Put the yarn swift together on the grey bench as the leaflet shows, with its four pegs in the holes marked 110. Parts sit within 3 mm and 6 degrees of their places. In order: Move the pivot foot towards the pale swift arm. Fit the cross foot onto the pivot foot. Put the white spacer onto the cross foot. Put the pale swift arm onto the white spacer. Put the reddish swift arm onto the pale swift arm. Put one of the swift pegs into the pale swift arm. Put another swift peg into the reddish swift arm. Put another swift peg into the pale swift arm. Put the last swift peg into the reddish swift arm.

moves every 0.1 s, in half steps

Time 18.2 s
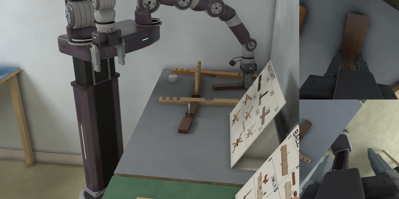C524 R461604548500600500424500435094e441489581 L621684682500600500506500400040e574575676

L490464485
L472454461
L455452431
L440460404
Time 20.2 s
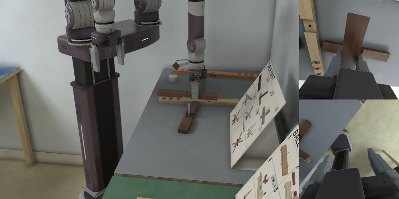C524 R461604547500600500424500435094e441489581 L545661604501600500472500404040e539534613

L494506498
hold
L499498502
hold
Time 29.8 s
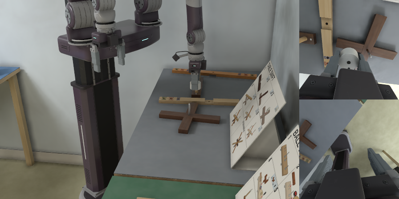C524 R461604547500600500424500435094e441489581 L546656613500600502477502403047e536528625

L477536412
L485526442
L493518475
L498510493
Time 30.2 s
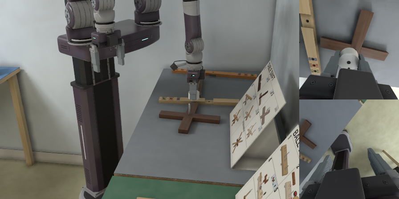C524 R461604547500600500424500435094e441489581 L543661603500600501477501403047e533535616

hold
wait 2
L499498502
hold
L501498504
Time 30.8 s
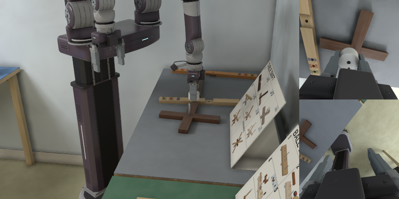C524 R461604547500600500424500435094e441489581 L543661603500600500477501403047e533536616

L501500504
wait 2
L499498502
hold
L495498496
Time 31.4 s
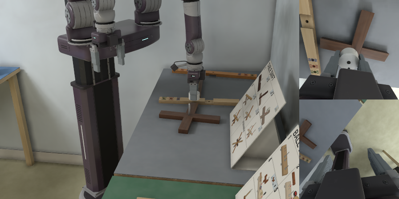C524 R461604547500600500424500435094e441489581 L544662603500600501477501403047e534536616

L485500487
L478500481
L473502478
L476502481
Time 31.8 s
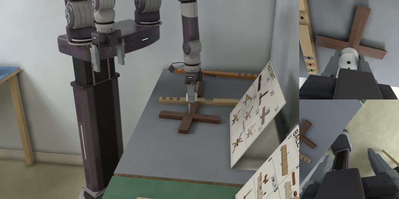C524 R461604547500600500424500435094e441489581 L540662599500600501477501403047e530536613

L485502487
L493504496498500501500
L498508499
L499512502
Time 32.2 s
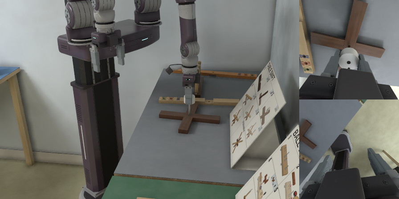C524 R461604547500600500424500435094e441489581 L538663597500600500477500403047e529538612

L499514502
L499524502
L499538502
L499548502
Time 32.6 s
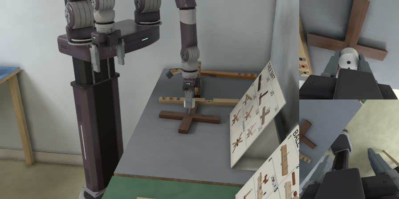C524 R461604547500600500424500435094e441489581 L538669597500600500477500403047e530543610

L499552502
L499544502
L499528502
L499514502
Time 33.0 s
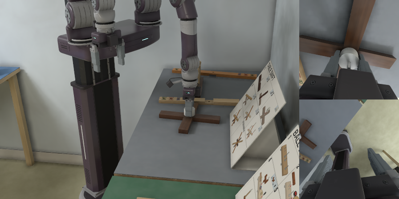C524 R461604547500600500424500435094e441489581 L538678597500600500477500403047e531552609

hold
hold
hold
L499504502500500500525
